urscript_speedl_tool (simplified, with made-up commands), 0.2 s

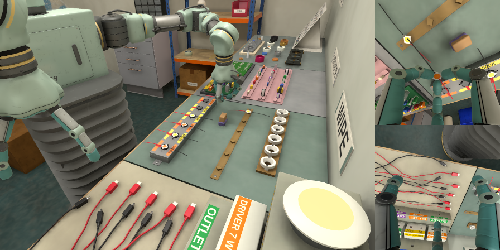R -261 246 310, 0 100 0, 73 0 69, 142, tips 0 -82 147, 71 41 147, -71 41 147. L 122 402 767, 4 100 7, -50 8 -86, 17, tips 0 17 132, 14 -8 132, -13 -8 133. Base. Camera 470, -3 56 83, 100 6 0

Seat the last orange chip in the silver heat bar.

right: speedl(in_tool([0.000, 0.000, 0.000, 0.00, 0.00, 0.00]), a=5)
right: rq_move(0)
right: set_thumb([0.000, 0.000, 0.000])
right: set_index([0.000, 0.000, 0.000])
right: set_middle([0.000, 0.000, 0.000])
left: speedl(in_tool([-0.195, -0.064, 0.027, 0.11, 0.01, -0.04]), a=5)
left: rq_move(229)
left: set_thumb([0.000, 0.000, 0.000])
left: set_index([0.000, 0.000, 0.000])
left: set_middle([0.000, 0.000, 0.000])
set_base([0.000, 0.000, 0.00])
